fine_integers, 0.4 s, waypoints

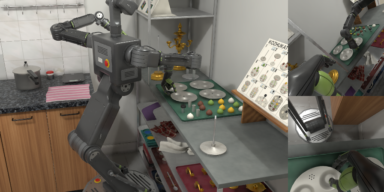R 398 -47 35, 27 -58 -77, -35 69 -64, 27, tips 15 26 124, 24 68 126, 6 68 126, -10 40 66, -21 39 60. L 231 345 313, 12 -11 -99, -72 67 -16, 96, tips 15 12 123, 21 -106 124, 4 -106 125, -13 -107 122, -28 -104 102. Base. Camera -858 -1568 800, 52 77 -37, 83 -56 -1
39828,-4667,3504,-6452,27532,-9986,2685,1529,2598,12437,2389,6758,12560,606,6810,12558,-959,4043,6604,-2146,3929,5952,23101,34487,31291,-12303,28151,-2300,9600,1504,1199,12309,2108,-10566,12423,398,-10620,12530,-1253,-10690,12154,-2813,-10437,10222,0,0,0

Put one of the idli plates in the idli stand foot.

39923,-4637,4828,-5860,25183,-13866,2633,1541,2582,12439,2433,6739,12519,607,6764,12545,-959,4044,6614,-2131,3930,5959,23086,34471,31293,-12290,28135,-2298,9600,1502,1195,12310,2112,-10563,12425,395,-10616,12531,-1257,-10692,12153,-2816,-10435,10223,-18,-3,1
